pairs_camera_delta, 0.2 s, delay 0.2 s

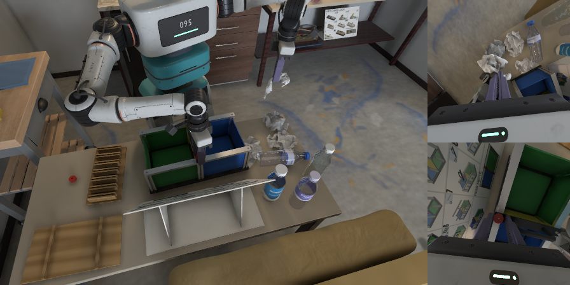R -52 50 847, -1 62 78, -40 -72 57, 38. L 248 -259 941, -2 62 78, -9 78 -62, 2. Base. Camera 1616, 1 -62 -79

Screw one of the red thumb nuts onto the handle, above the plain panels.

R: position x=+0 y=+0 z=+0 rotation rx=+0.9 ry=-30.5 rz=-38.5 | L: position x=+0 y=+0 z=+0 grip=-2 | base forward=+0 left=+0 turn_left=+0.0
